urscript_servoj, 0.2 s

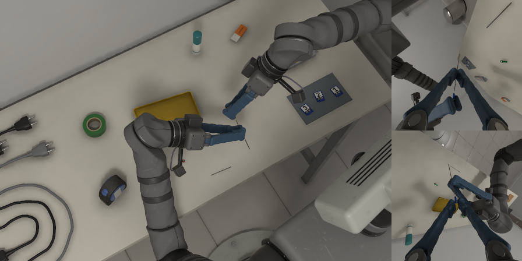R joints 78 43 -71 128 -116 86 -150, 409 -27 179, 7 51 -86, -48 77 42, 6. L joints 21 9 -16 110 -138 132 119, 365 -23 126, -39 -84 -37, 77 -8 -63, 0. Camera 38 414 1388, 29 -26 -92, -59 -80 4
servoj([1.3574, 0.7569, -1.2422, 2.2333, -2.0249, 1.5056, -2.6138]) # right
rq_move(242) # right
servoj([0.3729, 0.1485, -0.2788, 1.9253, -2.4038, 2.3115, 2.0848]) # left
rq_move(255) # left

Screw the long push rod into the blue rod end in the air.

rq_move(255) # right
servoj([0.3856, 0.1473, -0.2775, 1.9197, -2.4015, 2.3154, 2.0889]) # left
